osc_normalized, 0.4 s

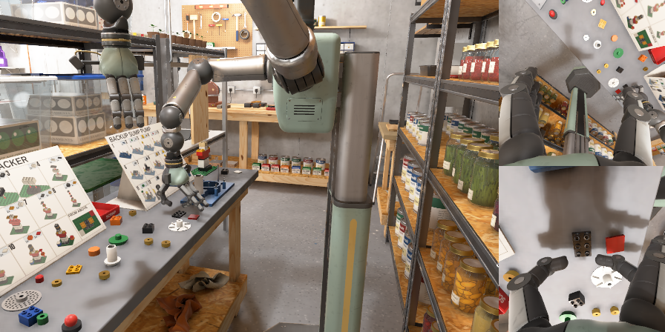R 464 -5 35, -3 0 -100, -97 23 3, 38, tips 0 -29 129, 23 101 131, 0 27 130, -23 103 129. L 464 388 397, 0 -1 -100, 54 -84 0, 126, tips 0 76 145, 23 -74 147, 0 -74 147, -23 -74 147. Base. Camera 111 1192 502, 8 -96 -25, -100 -9 1

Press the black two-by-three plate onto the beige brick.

[0.005, 0.000, -0.153, -0.001, -0.013, 0.014, 0.39, 0.000, 0.000, 0.000, 0.000, 0.000, 0.000, 0.000, 0.000, 0.000, 0.000, 0.000, 0.000, 0.000, 0.000, 0.000, 0.000, 0.000, 0.000, -1.00, 0.000, 0.000, 0.000, 0.000, 0.000, 0.000, 0.000, 0.000, 0.000, 0.000, 0.000, 0.000, 0.000, 0.000, 0.000]
